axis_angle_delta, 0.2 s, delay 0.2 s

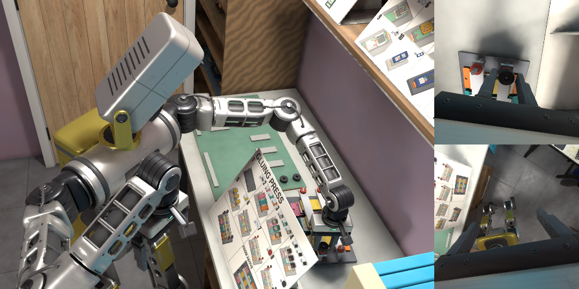R 307 -149 419, 0 0 -100, 0 -100 0, 110. L 512 331 81, 0 0 -100, -79 -61 0, 36. Base. Camera 710 -573 1211, -42 62 -66, 80 60 5

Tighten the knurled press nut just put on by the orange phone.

right position: 0.0 0.0 0.0
left position: 0.0 0.0 0.0; rotation: 0.00 0.00 1.00 52.3
base: 0.0 0.0 0.0
